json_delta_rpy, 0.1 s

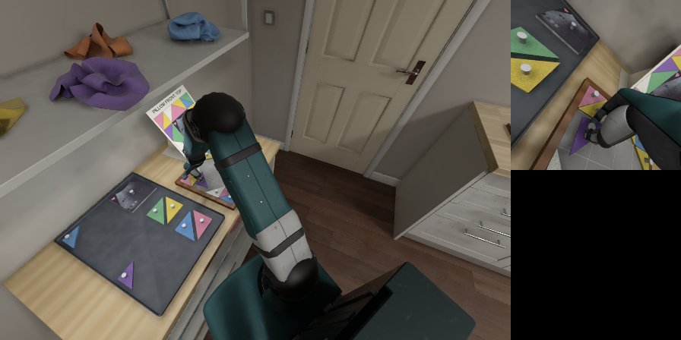R 607 20 51, -19 -19 -96, 93 27 -24, 3, tips 15 34 125, 16 60 126, 7 44 71. Base. Camera 5 129 769, 54 -37 -76, -56 -83 0

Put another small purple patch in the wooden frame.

{"arm": {"position": {"x": 0.5, "y": -0.6, "z": -1.8}, "rotation": {"roll": 0.0, "pitch": 0.1, "yaw": -0.3}, "grip": 0.00}}
